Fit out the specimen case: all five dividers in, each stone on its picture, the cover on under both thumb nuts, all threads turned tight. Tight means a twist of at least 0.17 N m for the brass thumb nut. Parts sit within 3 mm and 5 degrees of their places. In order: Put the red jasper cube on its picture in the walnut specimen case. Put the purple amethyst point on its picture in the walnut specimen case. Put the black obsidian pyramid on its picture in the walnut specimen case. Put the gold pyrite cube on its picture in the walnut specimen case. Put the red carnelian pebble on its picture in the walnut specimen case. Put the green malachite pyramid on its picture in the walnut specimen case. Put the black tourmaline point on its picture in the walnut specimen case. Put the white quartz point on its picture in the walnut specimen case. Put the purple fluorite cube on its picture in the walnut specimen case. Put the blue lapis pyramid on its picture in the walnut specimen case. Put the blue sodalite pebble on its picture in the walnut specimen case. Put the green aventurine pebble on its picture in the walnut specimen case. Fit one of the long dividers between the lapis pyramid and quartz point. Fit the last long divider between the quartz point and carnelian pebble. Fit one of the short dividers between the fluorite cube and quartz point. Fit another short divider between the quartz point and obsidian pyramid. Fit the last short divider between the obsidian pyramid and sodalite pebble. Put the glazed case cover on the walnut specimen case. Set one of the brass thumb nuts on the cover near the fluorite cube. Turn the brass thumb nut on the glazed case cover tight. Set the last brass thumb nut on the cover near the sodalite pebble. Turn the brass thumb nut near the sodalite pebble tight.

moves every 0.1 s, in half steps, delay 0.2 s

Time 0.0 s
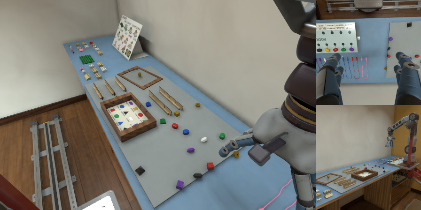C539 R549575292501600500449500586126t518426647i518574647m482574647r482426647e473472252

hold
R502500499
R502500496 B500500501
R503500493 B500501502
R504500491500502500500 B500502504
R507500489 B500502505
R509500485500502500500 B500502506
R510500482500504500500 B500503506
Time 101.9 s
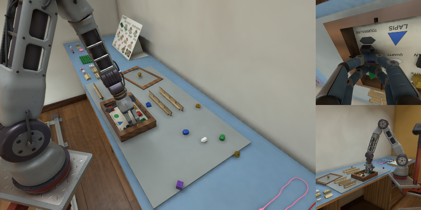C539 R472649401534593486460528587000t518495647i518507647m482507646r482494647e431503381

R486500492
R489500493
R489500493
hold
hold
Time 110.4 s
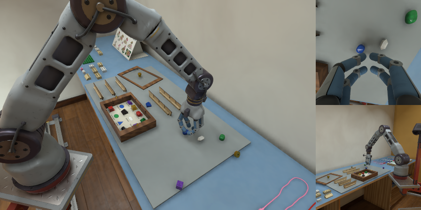C539 R530639385499600499581500441009t518487646i518512646m482513646r482488646e465513360

hold
R511502495500506500500t500499500i500501500m500501500r500499500
R524506490500514500500t500496500i500505500m500505500r500495500
R542512481499532498500t500492500i500508500m500508500r500492500
R558516476501550497500t500490500i500510500m500510500r500489500
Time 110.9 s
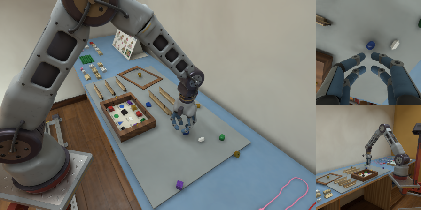C539 R531639384499600499580500440016t518484646i518516646m482516647r482484647e465513360

R565520471501556497500t500489500i500511500m500511500r500488500
R563520472502554499500t500490500i500511500m500511500r500489500
R547518480502536499500r500493500
R529514486499514498500m500504500
R513508494499504498500
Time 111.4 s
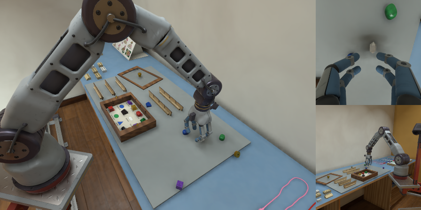C539 R545644378500600500548501413045t518469646i518530646m482530647r482470647e475521357

R503504498
hold
hold
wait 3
R501514502499498503500t500503500i500497500m500496500r500504500
R501526502498498504500t500507500i500494500m500493500r500507500
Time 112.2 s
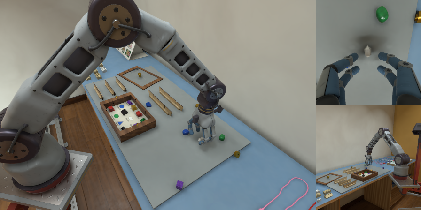C539 R546645377500600500548500412046t518469646i518531646m482531647r482469647e476522357

R501534502t500510500i500490500m500490500r500510500
R501532502498500501500t500511500i500489500m500489500r500511500
R501526502t500511500i500489500m500489500r500511500
R500514500t500505500i500496500m500494500r500506500
Rt500504500i500496500m500496500r500505500
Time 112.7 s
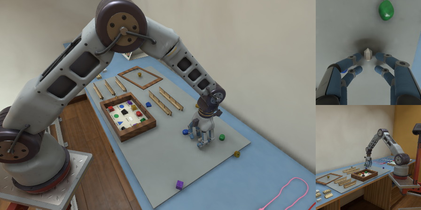C539 R547652378498600499548500413024t518480646i518521646m482520647r482480647e480527358

Rm500497499r500503499
Rt500503499i500495499m500495498r500505498
hold
Rt500504499i500494499m500496499r500504499
Rt500504499
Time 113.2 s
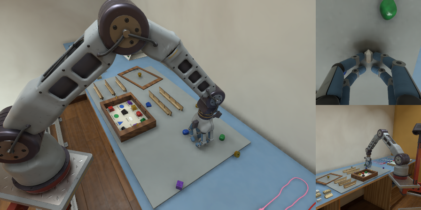C539 R547653378498600499548500413017t518484647i518517647m482513646r482488646e480528358

hold
hold
hold
R498498501
R497488502
R492474503501498502500
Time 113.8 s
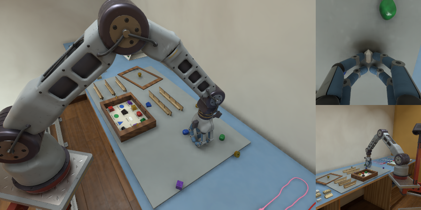C539 R546653378498600499548500413016t518485647i518517647m482510645r482491645e480527358

R484454505501490502500
R473440510500482500500
R457442518500472500500i500495498r500499500
R440454525501464502500
R421470533503452501500t500503499
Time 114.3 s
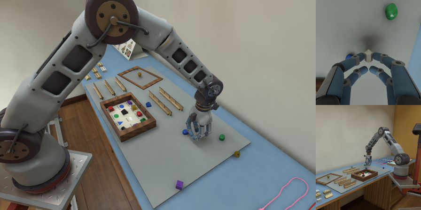C539 R540641380498600499559500420016t518485647i518517647m482510645r482491645e472519358

R409482536503444501500
R406492538502440499500
R406498538502440499500t500504499r500501500
R404500539501440502500t500504499i500495499m500499500
R404500539501438502500
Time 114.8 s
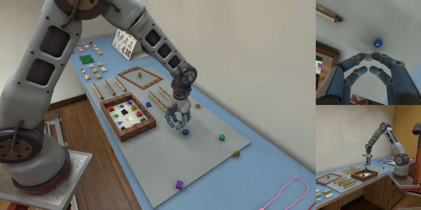C539 R514636391499600499593500464014t518486647i518516646m482510645r482490645e457507361

R404500539503438501500
R404498539503440501500t500502499i500496498m500501500r500499500
R404500539501440502500i500497499
R406502538500440500500m500502501r500498501
R406506538500444500500t500502500i500498500m500502501
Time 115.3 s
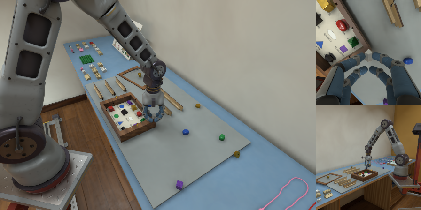C539 R490636400500600499599500516014t518485647i518516647m482509645r482490645e442501365

R409508536503452501500i500497499
R424520529501466502500t500502499
R441528523501478502500t500502499
R463534516501488502500i500498499
R482528509m500501500r500499500
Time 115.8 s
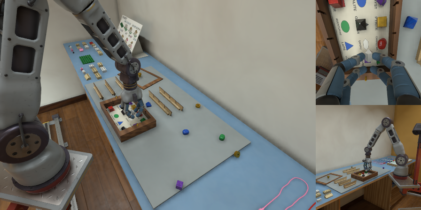C539 R469641408500600500585500552015t518486647i518516647m482511646r482489646e434499370

R492516503t500501499
R497504499500500500500
hold
Rt500503499i500495498m500498499r500502499
Rt500504499m500497499r500503499
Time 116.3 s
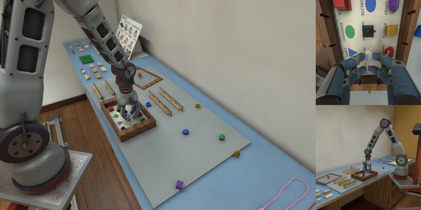C539 R466645410500600500584500554015t518485646i518516647m482512646r482488646e434501373

Ri500495498m500497499r500503499
hold
hold
R500508500
R502516499i500495499
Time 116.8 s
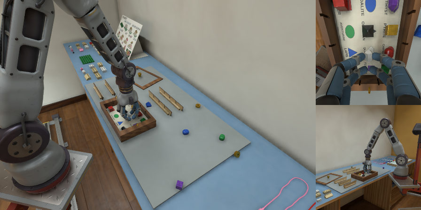C539 R466645410500600500584500554014t518486646i518516646m482509645r482491645e435501373

R501520497
R499518498
R500514500
R501508502t500503499i500496498m500501500r500499500
Rt500502500i500497499
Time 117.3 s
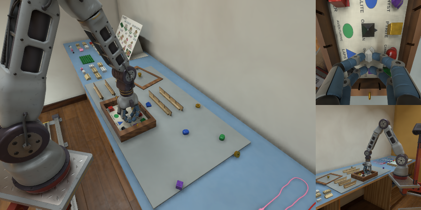C539 R466649409500600500584500554014t518486646i518516647m482509645r482491645e437503376

hold
Rt500503499
Rt500502499m500501501r500499501
Ri500498499
Rt500501500i500499500m500501500r500499500
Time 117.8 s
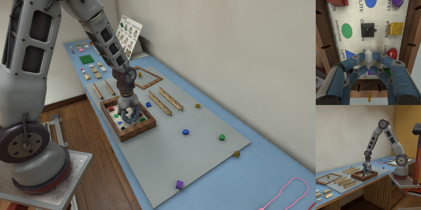C539 R466649409500600500584500554014t518486647i518516647m482510645r482490645e437503376

Rt500499500i500501500m500500499r500500499
hold
Rt500499500i500501500m500501500r500499500
Rt500498500i500501500m500502500r500498500
Rt500496500i500503500m500505501r500495501
Rt500495500i500504500m500507501r500493501
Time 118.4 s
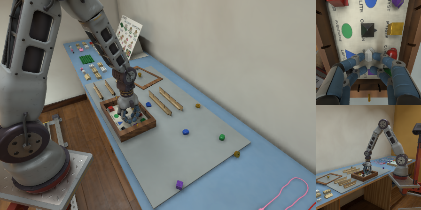C539 R466649409500600500584500554017t518484647i518518647m482511645r482489645e437503376

Rt500497500i500503500m500507501r500493501
Ri500501500m500505501r500495501
Ri500499500
hold
Rm500501500
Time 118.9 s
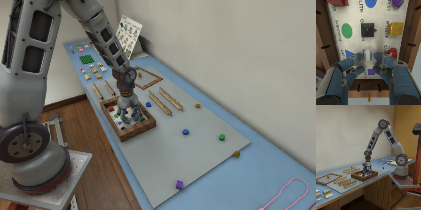C539 R466649409500600500584500554024t518480647i518520647m482519646r482481646e437503376

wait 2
R500486500t500497500i500503500m500504500r500496500
R501470497t500494500i500507500m500507500r500493500
R509456485t500491500i500510500m500510500r500490500
R521452470500504500500t500491500i500510500m500509500r500490500
R538456448500514500500
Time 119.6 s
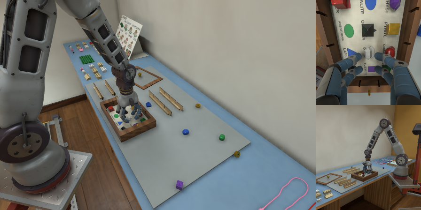C539 R468642407500600500584500554038t518472647i518527647m482527646r482473646e434500372

R551466428500520500500
R558478416500526500500
R561488412500532500500m500501500
R562496411498534501500
R562498411497536499500
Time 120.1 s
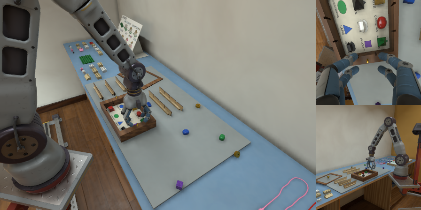C539 R482635387500600501595500533048t518468647i518532647m482532646r482468647e435496358

R562500414499536498500
R561500412499534498500
R562502411497534499500
R564500413497536499500
R564502413499536498500
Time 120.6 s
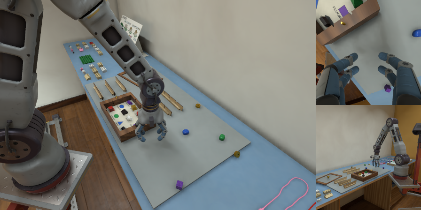C539 R498635365500600500600500503048t518468647i518532647m482532646r482468647e444497348

R561504412500534500500
R561510412500532500500
R560516415497530499500
R555528423497524499500
R547536435499518498500
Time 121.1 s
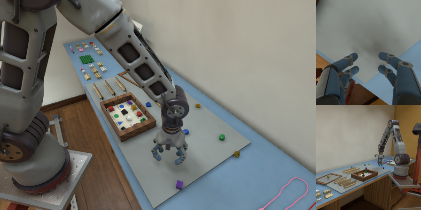C539 R516638339500600500595501470048t518468647i518532647m482532646r482468646e455502338

R532534457499510498500
R517526475
R507516489
hold
hold
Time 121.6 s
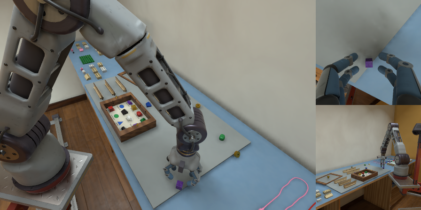C539 R522645331500600500593500464048t518468647i518532647m482532646r482468646e464508332

hold
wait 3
R501508502t500504500i500496500m500497500r500503500
R499518503t500508500i500493500m500493500r500507500
R499524503t500511500i500490500m500490500r500510500
R500524500t500511500i500489500m500489500r500511500
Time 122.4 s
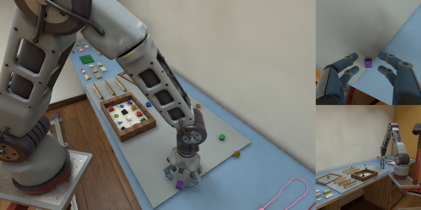C539 R522647331500600500593500464041t518472647i518529647m482529646r482470647e465509333

R500518500t500506500i500489500m500489500r500512500
R500510500t500506500i500494500m500495500r500505500
R500504500i500495500m500495500r500505500
Rt500504498i500496498m500496498r500504498
Rt500504498i500494498m500494498r500506498
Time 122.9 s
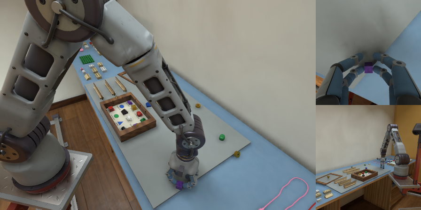C539 R522651331500600500593500464017t518484647i518517647m482518647r482482647e468511333

Rt500501500i500499500m500497500r500503500
Rt500499501i500501501m500497500r500503500
R500498500m500496500r500504500
R498486501
R498470504500498500500m500495499r500505499
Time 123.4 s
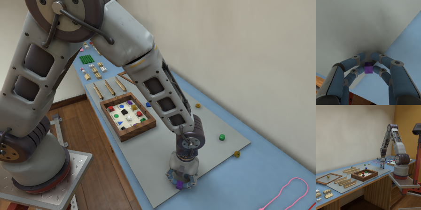C539 R522651331500600500593500464012t518486646i518514646m482518647r482482647e467511332

R495448508500494500500r500506499
R491430513500490500500m500494498
R483430525501486502500r500506498
R472442539501484502500m500493498r500507497
R459460559500478500500
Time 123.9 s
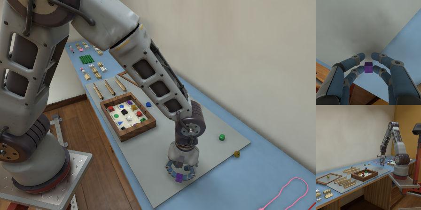C539 R520637334500600500596500471013t518485647i518515646m482517647r482483648e457503334

R447474573500474500500
R442488584500470500500m500492498r500507498
R440496585500468500500r500508497
R439500588501468502500m500491497
R439500588501468502500
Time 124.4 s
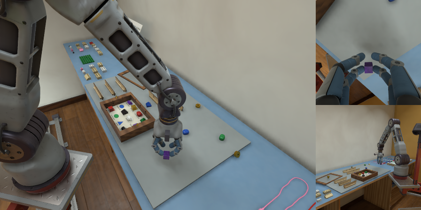C539 R504630356501600499600499499013t518485647i518515646m482517648r482483647e444497343

R436500587501468502500m500490497r500509497
R436500587501468502500
R439500588501468502500m500490496
R439500588502468499500
R438500586502468499500m500489496r500510497
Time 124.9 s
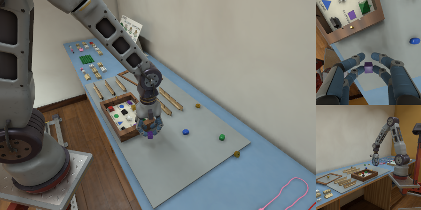C539 R487630380500600499596500529013t518485647i518515646m482517647r482483647e435495352

R440504585501470502500r500510496
R443512583501474502500m500489496r500511496
R448522575501478502500
R462536552501484502500
R477548531501490502500m500488495r500512496
